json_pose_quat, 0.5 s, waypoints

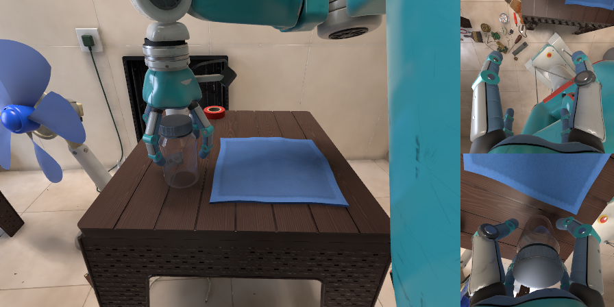R 432 -264 71, 1 -1 -100, -25 97 -1, 79, tips 0 -46 123, 46 0 123, 0 46 123, -46 0 123. L 289 -23 348, 0 0 -100, 0 -100 0, 126, tips 0 73 123, 73 0 123, 0 -73 123, -73 0 123. Camera 143 -67 259, 57 -64 -52, -75 -66 0
{"right": {"position": [0.432, -0.264, 0.071], "rotation": [0.004, -0.128, 0.992, -0.006], "gripper": 0.079, "thumb": [0.000, -0.046, 0.123], "index": [0.046, 0.000, 0.123], "middle": [0.000, 0.046, 0.123], "ring": [-0.046, 0.000, 0.123]}, "left": {"position": [0.289, -0.023, 0.348], "rotation": [0.000, 1.000, 0.000, -0.001], "gripper": 0.126, "thumb": [0.000, 0.073, 0.123], "index": [0.073, 0.000, 0.123], "middle": [0.000, -0.073, 0.123], "ring": [-0.073, 0.000, 0.123]}}

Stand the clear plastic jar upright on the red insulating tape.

{"right": {"position": [0.432, -0.263, 0.069], "rotation": [0.005, -0.127, 0.992, -0.006], "gripper": 0.070, "thumb": [0.000, -0.041, 0.123], "index": [0.041, 0.000, 0.123], "middle": [0.000, 0.042, 0.123], "ring": [-0.041, 0.000, 0.123]}, "left": {"position": [0.289, -0.023, 0.349]}}
